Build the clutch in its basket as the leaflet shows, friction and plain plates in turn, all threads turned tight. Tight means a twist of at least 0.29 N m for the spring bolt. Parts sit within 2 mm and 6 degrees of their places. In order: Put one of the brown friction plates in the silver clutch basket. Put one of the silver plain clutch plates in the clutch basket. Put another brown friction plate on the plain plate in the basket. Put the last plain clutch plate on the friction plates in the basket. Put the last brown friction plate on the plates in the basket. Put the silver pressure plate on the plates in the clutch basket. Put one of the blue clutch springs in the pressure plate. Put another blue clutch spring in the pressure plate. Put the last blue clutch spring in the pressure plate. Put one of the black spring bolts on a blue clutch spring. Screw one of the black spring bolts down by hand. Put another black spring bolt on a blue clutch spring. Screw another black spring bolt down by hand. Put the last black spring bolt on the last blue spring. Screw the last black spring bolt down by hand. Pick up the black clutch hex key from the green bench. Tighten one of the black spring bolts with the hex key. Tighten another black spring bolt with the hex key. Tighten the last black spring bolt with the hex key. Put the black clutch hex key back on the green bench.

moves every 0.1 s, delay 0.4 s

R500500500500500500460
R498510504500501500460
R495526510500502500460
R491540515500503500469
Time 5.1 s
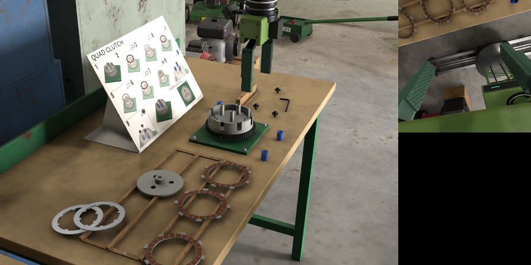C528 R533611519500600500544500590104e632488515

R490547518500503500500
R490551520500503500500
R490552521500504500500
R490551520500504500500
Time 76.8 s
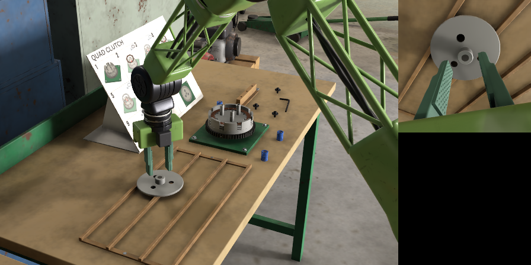C528 R477682534500600500589500545040e530539471

R500502500
hold
R500500500500501500472
hold
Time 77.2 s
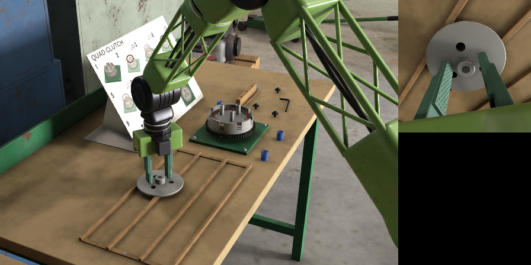C528 R477687535500600500589500545040e529541472

R500500500500500500500
hold
hold
hold
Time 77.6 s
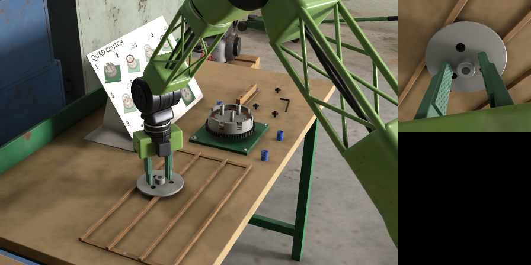C528 R477687535500600500590500544040e529542472

hold
hold
R500485500500498500500
R502471502500496500500
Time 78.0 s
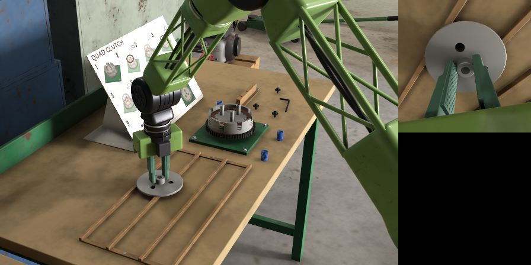C528 R477687535500600500590500544024e529542472

R511464515500493500500
R519470530500490500500
R526476541500489500500
R529480543500488500500
R530484546500488500500
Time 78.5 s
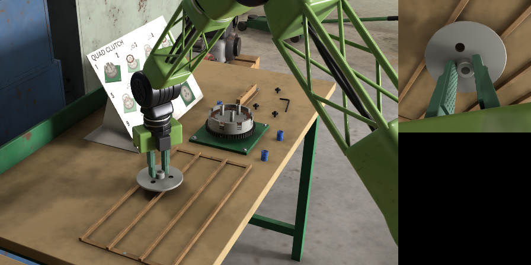C528 R478679535500600500588500548024e533537470

R530485546500488500500
R530484546501489500500
R530485546501489500500
R530489546500488500500
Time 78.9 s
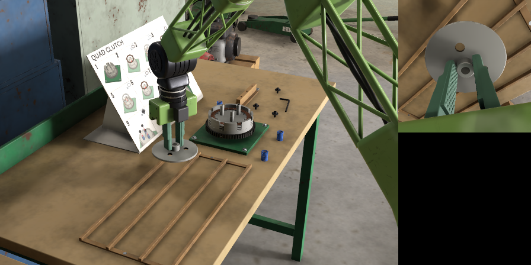C528 R489670552500600500578500562024e542537477

R530493547500488499500
R531496548501488499500
R531499547501489500500
R529500544500490500500
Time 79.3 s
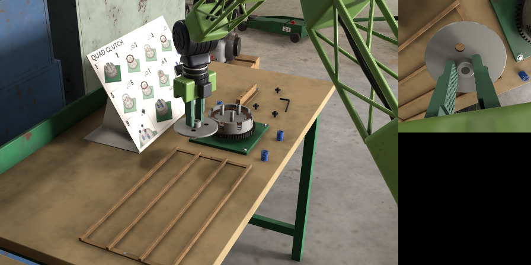C528 R502663572499600500566500575024e551541487

R525500539500490500500
R519500530501492500500
R514500521501495500500
R507499511
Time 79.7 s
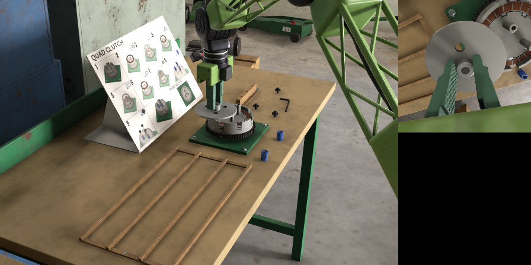C528 R516662592500600500552500585024e558550498

R503499504500499500500
hold
hold
R500508500500501500500
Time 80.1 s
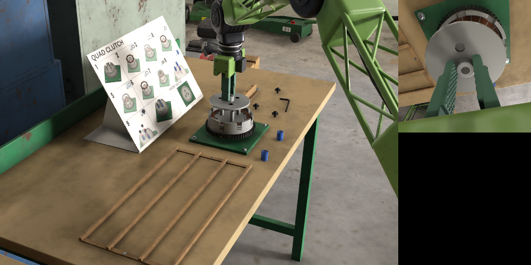C528 R523662604500600500543500590024e562555504

R500516500
R500518500
R500512500
R500508500
